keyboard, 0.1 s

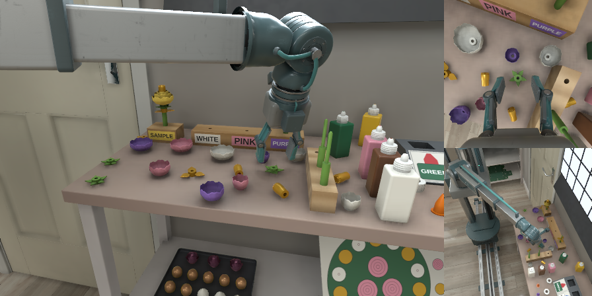R 107 231 532, -5 94 34, 99 0 15, 52. Base. Camera 1077, -1 38 92, 100 1 0

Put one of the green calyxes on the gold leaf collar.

> f4
